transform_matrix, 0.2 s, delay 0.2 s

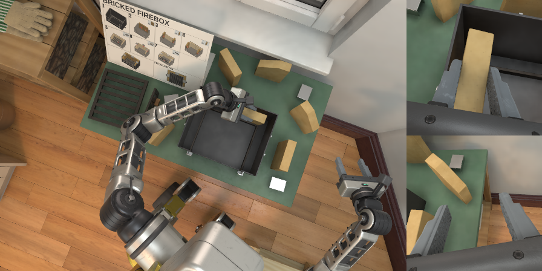R 611 -171 273, 57 48 -67, 64 -76 0, 60. L 530 160 161, 34 -59 -73, -91 -40 -10, 32. Base. Camera 289 150 1184, 6 8 -100, 70 -71 -1
right matrix: 0.510 0.645 0.569 0.611 0.433 -0.764 0.478 -0.171 0.744 0.003 -0.669 0.273; gripper: 0.060
left matrix: 0.234 -0.911 0.341 0.530 -0.700 -0.401 -0.591 0.160 0.675 -0.100 -0.731 0.161; gripper: 0.032
base: 0.000 0.000 0.000

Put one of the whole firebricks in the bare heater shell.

right matrix: 0.509 0.645 0.570 0.610 0.433 -0.764 0.478 -0.171 0.744 0.003 -0.668 0.273
left matrix: 0.234 -0.911 0.340 0.529 -0.700 -0.401 -0.591 0.159 0.675 -0.100 -0.731 0.158; gripper: 0.046
